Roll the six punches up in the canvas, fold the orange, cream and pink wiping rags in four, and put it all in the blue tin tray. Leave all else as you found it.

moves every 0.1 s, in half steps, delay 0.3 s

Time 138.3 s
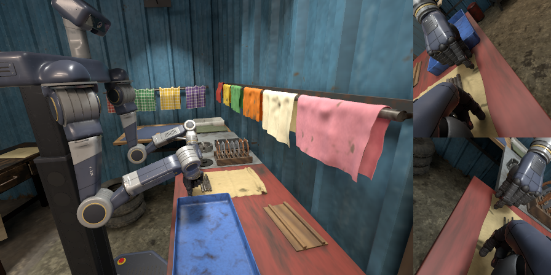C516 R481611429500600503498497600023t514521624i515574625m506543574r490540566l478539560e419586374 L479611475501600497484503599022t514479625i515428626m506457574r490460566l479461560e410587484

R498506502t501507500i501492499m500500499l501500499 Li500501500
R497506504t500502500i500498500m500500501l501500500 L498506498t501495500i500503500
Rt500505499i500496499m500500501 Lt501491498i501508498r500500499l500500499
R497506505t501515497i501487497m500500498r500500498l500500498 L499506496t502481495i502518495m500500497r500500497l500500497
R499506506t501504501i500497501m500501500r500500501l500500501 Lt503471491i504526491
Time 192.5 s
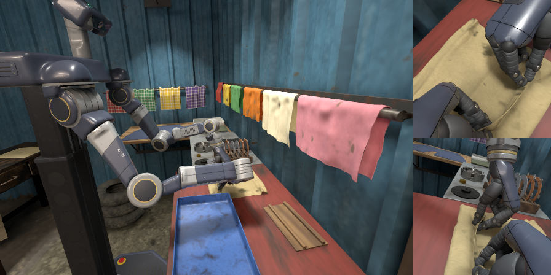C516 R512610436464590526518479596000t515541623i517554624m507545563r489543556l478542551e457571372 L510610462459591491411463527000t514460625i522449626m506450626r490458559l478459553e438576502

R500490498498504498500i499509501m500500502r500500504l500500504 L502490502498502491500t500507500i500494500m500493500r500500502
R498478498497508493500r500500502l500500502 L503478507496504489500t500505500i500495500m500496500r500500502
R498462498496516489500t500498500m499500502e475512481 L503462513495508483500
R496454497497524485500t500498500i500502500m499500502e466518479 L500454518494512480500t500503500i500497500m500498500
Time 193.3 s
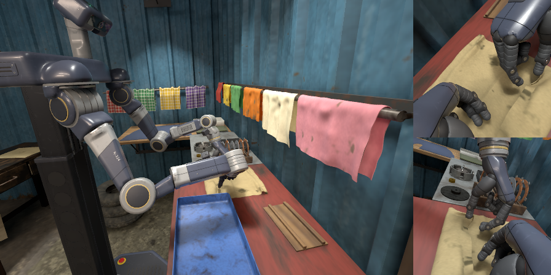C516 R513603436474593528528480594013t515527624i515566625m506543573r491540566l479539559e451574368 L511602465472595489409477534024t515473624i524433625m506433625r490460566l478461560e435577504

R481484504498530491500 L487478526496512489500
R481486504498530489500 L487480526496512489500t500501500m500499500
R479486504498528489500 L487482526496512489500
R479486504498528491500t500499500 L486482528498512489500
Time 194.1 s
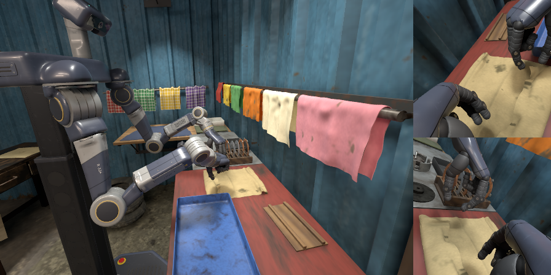C516 R507594437504596529564475572016t515525625i516568625m506544574r491540566l479539559e424586375 L507592476490598486414498552028t515475624i524432625m506431625r490460566l478461560e426581507

R483490505500524492500 L489484522498510491500
R485492503499520494500 L490488518497508493500m500499500
R490496500499514496500 L493492513499506496500
R494498501498506498500 L495496505
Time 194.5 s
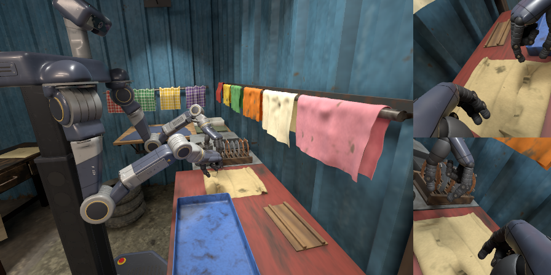C516 R504592438515595526576472559016t515525625i516569625m506544574r491540566l479539559e415587381 L506589482495599485419505558029t515475624i524431625m506431625r490460566l478461560e424581508

hold
hold
hold
hold
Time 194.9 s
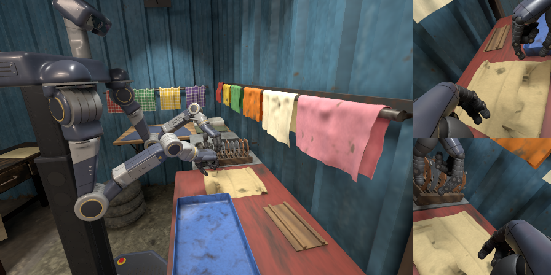C516 R502591439521595524581469551016t515525625i516569625m506544574r491540566l479539559e409588384 L504587485498599484422509561030t515476624i524431625m506430625r490460566l478461560e423581509

L498498500
R498500498
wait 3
Rt500499500i499502500
Rt500492501i500510502m500500508r499499503l500500501
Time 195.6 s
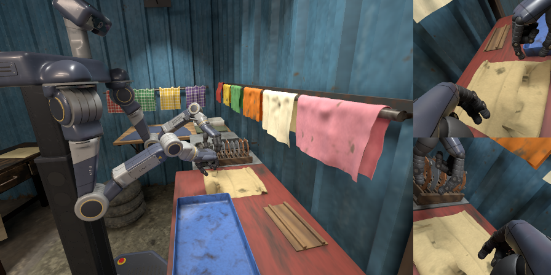C516 R502591438521595523581469551016t515525625i516569625m506544574r491540566l479539559e409588384 L504587485498599484421508561030t515476624i524431625m506430625r490460566l478461560e423581509

Rt500479502i501521502m498512532r499500521l501497511
Rt500470500i502526500m497541547r497523548l500507536
Rt500471497i505525497m496554539r496551552l494538547
Ri505517497m500547519r498563533l492561532
Rm501528503r500546508l493552510
Rm501513500r501518498l498529495
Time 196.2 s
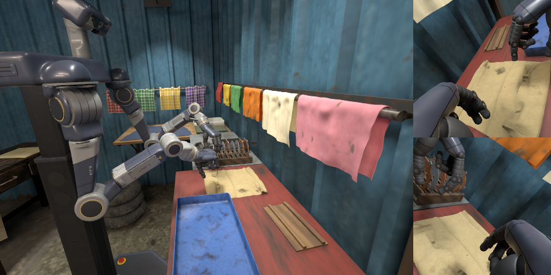C516 R502591439521595523581469551064t515500626i517593627m503566616r489548603l479538585e409588384 L504587485498599484421508561030t515476624i524431625m506430625r490460566l478461560e423581509

Rr500508498l501511495
Rr500504499l501507496
hold
hold
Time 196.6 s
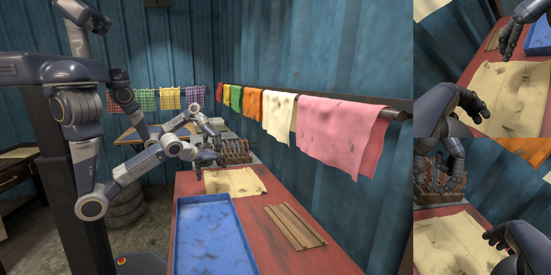C516 R502591438521595523581469551096t515488623i521605625m504604625r487603622l471598606e409588384 L504587485498599484421508561030t515476624i524431625m506430625r490460566l478461560e423581509

R500500502500504500500t500501500i500501500 L496498501500502498500
R499500504498506502500t500502501i500499500m500498500r500498500l499500500 L495498505500504498500
R499502506495508503500 L491498513500506498500
R500502510493512507500t500504501i500497501m500496500r500496500l500498501 L488496518502508498500
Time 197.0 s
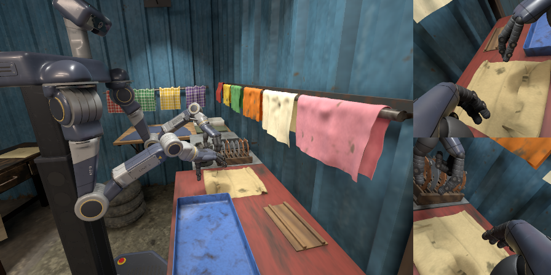C516 R502591438521595523581469550096t515488623i521604625m504606625r487607621l473603603e409588384 L504587485498599484422509561030t515476624i524431625m506430625r490460566l478461560e423581509

R500504512490516508500r500497500 L483496521502510498500
R501506515488518508500t500505501i500495501m500496500r500496500l500499501 L483496521502512498500
R501506515490518508500t500505501i500497501m500499500r500497500 L483496523503514496500
R501506515490518508500t500513502i500494501m500497500r500495500l499498501 L483496523503514496500
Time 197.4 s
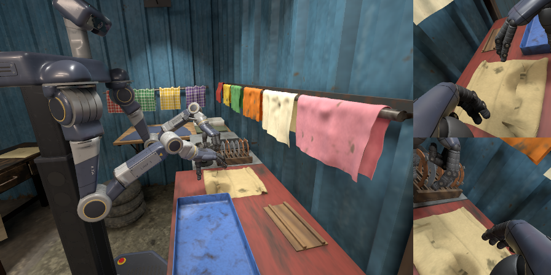C516 R503592440520596519585474546096t515490624i521603625m504604625r487604621l472600604e413587382 L503587487499599485424509565030t515476624i524431625m506430625r490460566l478461560e423581510

R500510512490518508500t500502500i500498500m500499500l500498501 L482496521502512498500
R500510512492516509500t500506501i500498500m500497500r500496500l500498501 L484496519502510498500
R500512512494516507500t500497499i500502499m500497500r500496500 L484498517503510496500
R502512511496514507500t500501499i500499499m500495500r500495500l500497501 L485498515503512496500
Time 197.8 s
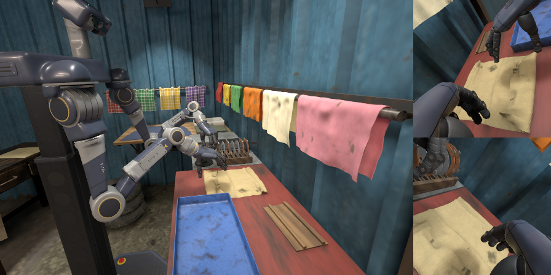C516 R503594443515599507593484534083t515500626i521597627m504600625r488598621l472598606e426586379 L499586493499599487432509573030t515476624i524431625m506430625r490460566l478461560e422581512

R502514511498512508500t500499499m500495500l500497501 L485498513505512497500
R500518508498512508500t500502499i500494499m500495500r500495500 L485498513505510497500
R500520508499512506500t500504500i500496500m500495500l500497502 L485500511503510496500
R500522508499512504500t500504500i500495500m500495500r500496500l500495502 L485500511503508495500
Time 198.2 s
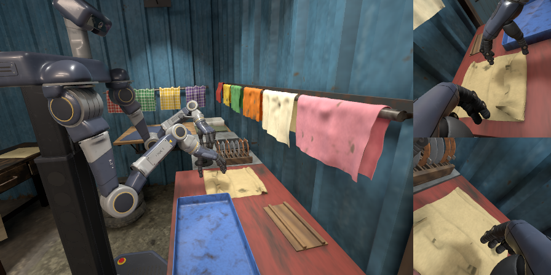C516 R503597445510599502596490525081t515500625i521597626m504597625r488594621l472596607e433584380 L496586496500599488438509578030t515476624i524431625m506430625r490460566l478461560e421581512

R499522506499510504500t500505500i500495500m500495500 L486498509503508496500
R499522506499506504500t500505500i500496500m500499500r500497500e510496500 L489498506503506496500
R499516504500504502500t501515500i500492500m500497500e509498498 L493498503503504496500
R498510500t500504500i500497500m500498500r500499500 L496500499
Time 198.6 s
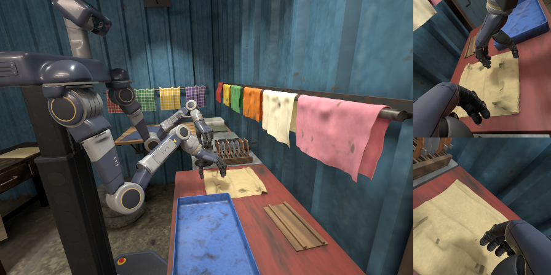C516 R504601447505600500599495516072t515504624i521591625m504590625r488589621l472591608e436583382 L494586500503600491444509582030t515476624i524431625m506430625r490460566l478461560e420581513

R498504500t501512499i500492500m500494500
Rt500494500i500502500m500499500l499504499
Ri500503500
hold
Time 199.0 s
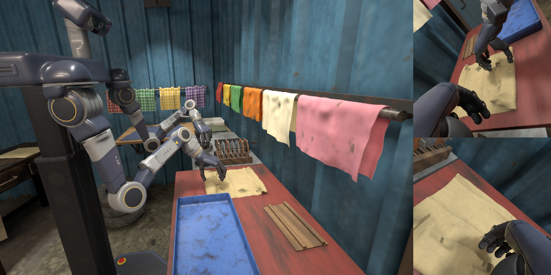C516 R504605448503600500599497512056t515514625i521584625m504586625r488586621l473587610e437583382 L492586501505600493447509584030t515476624i524431625m506430625r490460566l478461560e419581513

hold
R498500498
R498502498
R498506500
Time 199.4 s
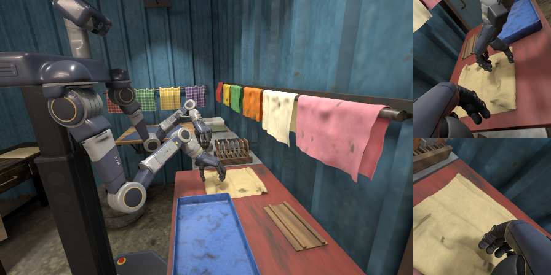C516 R504605448503600500599497512062t515509625i521586625m504586625r488586621l472590609e437583382 L492586501505600493447509584030t515476624i524431625m506430625r490460566l478461560e419581513

R498508500
R498510500502500502500 L498498500
R498512498
R498512498500500500500
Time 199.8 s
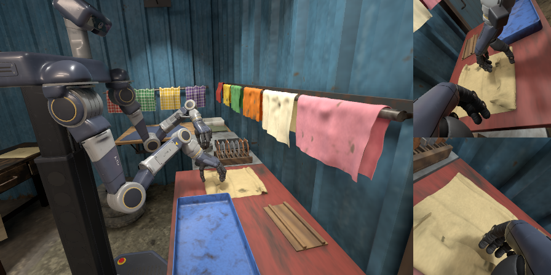C516 R504606448503600500599497512062t515509625i521586625m504586625r488586621l472591609e437583382 L492586501505600493447509584030t515476624i524431625m506430625r490460566l478461560e419581513

R498512498
R498510500
R498508500
R498506500500500500500
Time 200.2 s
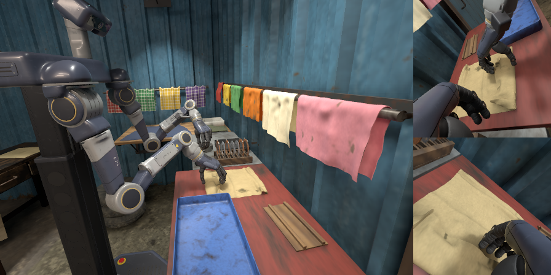C516 R504609448502600500599498512062t515509625i521586625m504586625r488586621l472591609e436584382 L492586501505600493447509584030t515476624i524431625m506430625r490460566l478461560e419581513

R498504498
hold
Rt500499500
hold
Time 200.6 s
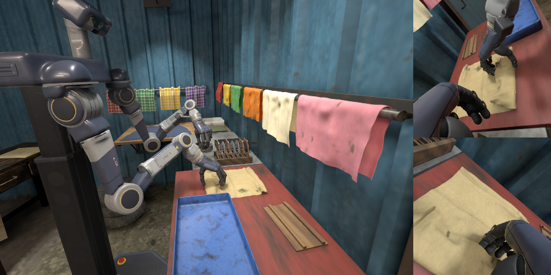C516 R504611448502600500599498512062t515508625i521586625m504586625r488586621l472591609e435584382 L492586501505600493447509584030t515476624i524431625m506430625r490460566l478461560e419581513

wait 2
R498498500500500498500
R496498499501500496500
R496496499502500492500
R496494499503500486500
R496494497502500482500
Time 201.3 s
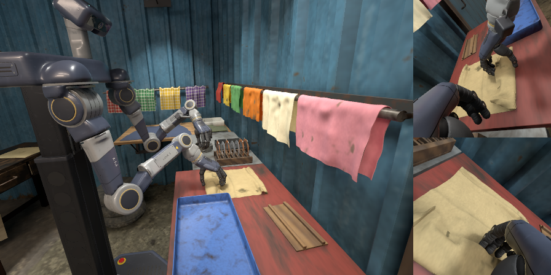C516 R504611448504600500599496512063t515508625i521586625m504586625r488586621l472591609e434584382 L492586501505600493447509584030t515476624i524431625m506430625r490460566l478461560e419581513

R496494497502500482500
R498492500502500482500
R498494500502500482500
R500494498502500480500
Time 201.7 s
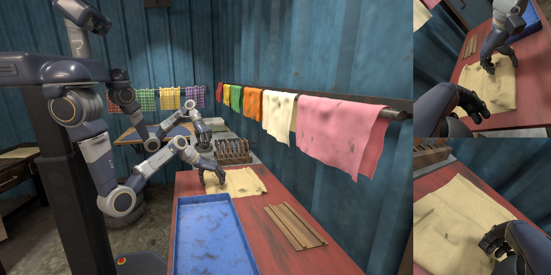C516 R503610448513599501598486512063t515508625i521586625m504586625r488586621l472591609e429586381 L492586501505600493447509584030t515476624i524431625m506430625r490460566l478461560e419581513

R504494499504500482500
R506494499502500488500
R510494500t500502500
R515492499499500504500
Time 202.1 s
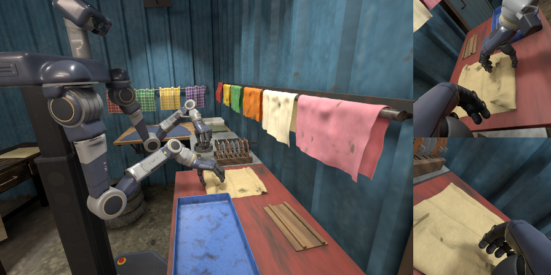C516 R504609449527596503595473512064t515506625i521586625m504586625r488586621l472591609e421587381 L492586501505600493447509584030t515476624i524431625m506430625r490460566l478461560e419581513

R514492501499500514500t500503500
R514492501499500516500
R514492501497500514500
R512494500497500514500
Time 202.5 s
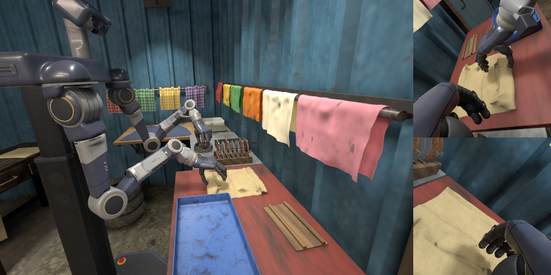C516 R507607449526597503596474512064t515507624i521586625m504586625r488586621l472591609e425586381 L492586501505600493447509584030t515476624i524431625m506430625r490460566l478461560e420581513

R512494500500500512500t499500500
R514494501500500508500t500499500
R514496503501500506500
R512496500499500504500
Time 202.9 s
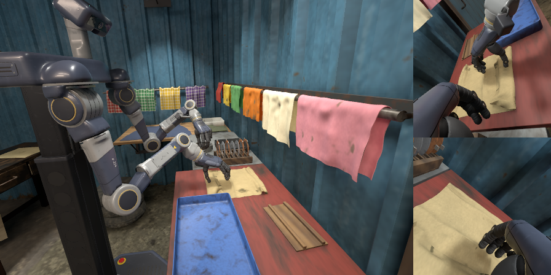C516 R510606449516599502598484512062t515509624i521586625m504586625r488586621l472591609e435584382 L492586501505600493447509584030t515476624i524431625m506430625r490460566l478461560e419581513

R508498500500500502500
R504498499
R502498500e513494497
R502500500e511496496
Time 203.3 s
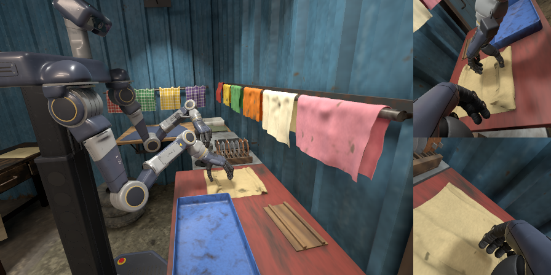C516 R513605449512599501598488512063t515508624i521586625m504586625r488586621l472591609e439583382 L492586501505600493447509584030t515476624i524431625m506430625r490460566l478461560e419581513

R500500498
hold
hold
Rt500501500
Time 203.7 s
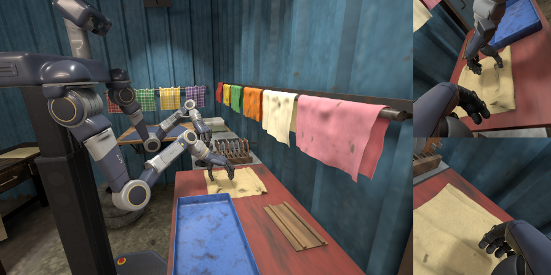C516 R514605450512599501599488512064t515507624i521586625m504586625r488586621l472591609e441582382 L492586501505600493447509584030t515476624i524431625m506430625r490460566l478461560e419581513

Ri500499500r500498500l501496500
R496498497500500502500i500499500r500500501l501500500
R492498498499500504500r500498500l500497500
R488496498499500506500t500501500m500499500r499500500l500499500
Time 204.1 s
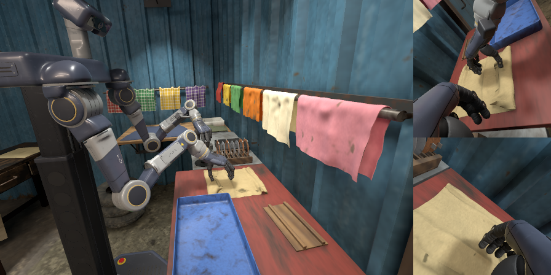C516 R514605450512599501599488512064t515507624i521586625m504586625r488586621l472590609e441582382 L492586501505600493447509584030t515476624i524431625m506430625r490460566l478461560e419581513

R482494496498500508500m500499500r500498500l500497500
R478494498500500508500t500505500i500497500r500495500l500495500
R476498497501500506500t500501500i500499500r501500500l500501500
R475504495499500504500t500505500i500497500m500498500r500501500l500502500
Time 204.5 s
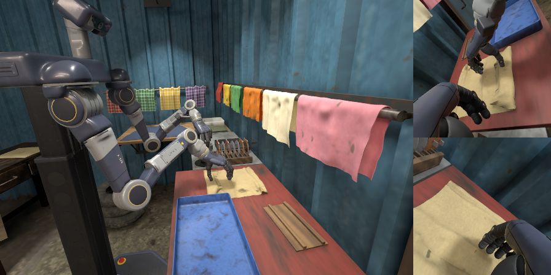C516 R512605449508600501599492512062t515508624i521585625m504585625r487585622l472587609e441582382 L492586501505600493447509584030t515476624i524431625m506430625r490460566l478461560e419581513

R476508495t500499500i500501500m500499500l500502500
R482514496
R486520497t500499500i500501500m500499500r500499500l500499500
R492520498500500502500
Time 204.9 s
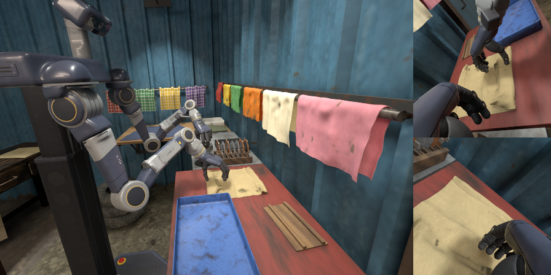C516 R507605449504600500599496512057t515511624i521583625m504584625r488584622l472587609e440582382 L492586501505600493447509584030t515476624i524431625m506430625r490460566l478461560e419581513

R496518499i500499500
R498512500500500502500
R498508498
hold
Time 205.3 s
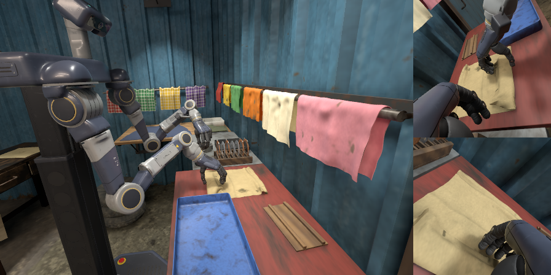C516 R504609448503600500599497512058t515510624i521584625m504583625r488583622l472586609e436584382 L492586501505600493447509584030t515476624i524431625m506430625r490460566l478461560e419581513

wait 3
Rr500497500l500497500
Rt500505500i500497500m500499500r500494500l500494500
Rt500510500i500495500m500497500
Rt500512499i500494500m500496500l500496500
